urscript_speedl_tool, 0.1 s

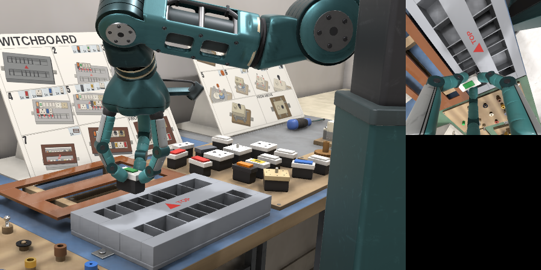R -90 255 807, 0 100 1, -15 1 -99, 22, tips 0 -20 151, 15 9 151, -17 10 152. Base. Camera 340, 1 23 97, 100 -4 0

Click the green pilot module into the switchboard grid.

speedl(in_tool([-0.015, 0.051, 0.020, 0.00, 0.00, 0.00]), a=5)
rq_move(243)
set_thumb([0.000, 0.000, 0.000])
set_index([0.000, 0.000, 0.000])
set_middle([0.000, 0.000, 0.000])
set_base([0.000, 0.000, 0.00])
